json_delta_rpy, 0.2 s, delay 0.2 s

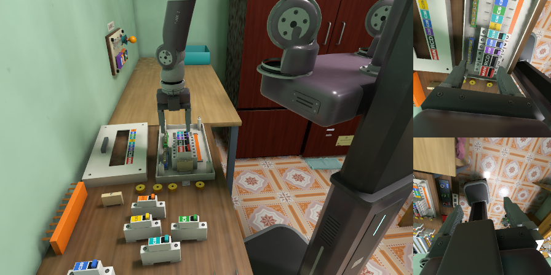R 388 -144 371, 0 0 -100, 0 -100 0, 94. L 263 403 133, 0 -1 -100, -34 -94 1, 68. Base. Camera -372 630 502, 75 -40 -52, -46 -89 2

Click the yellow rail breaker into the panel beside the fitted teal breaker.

{"left": {"position": {"x": -35.1, "y": 26.3, "z": -3.5}, "rotation": {"roll": -0.1, "pitch": 0.0, "yaw": 0.2}}}
